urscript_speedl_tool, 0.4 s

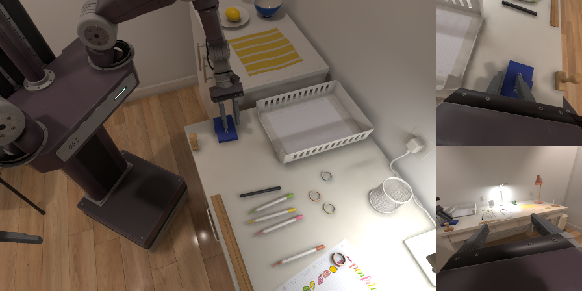R -450 647 105, 99 10 -5, -3 -18 -98, 110. L 28 825 627, 16 83 -54, -96 0 -28, 36. Camera 858, -2 84 54, 100 3 0

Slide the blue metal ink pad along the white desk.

speedl(in_tool([0.000, 0.000, 0.001, 0.00, 0.00, 0.00]), a=5) # right
rq_move(0) # right
speedl(in_tool([0.020, 0.011, -0.029, 0.00, 0.00, 0.00]), a=5) # left
rq_move(172) # left
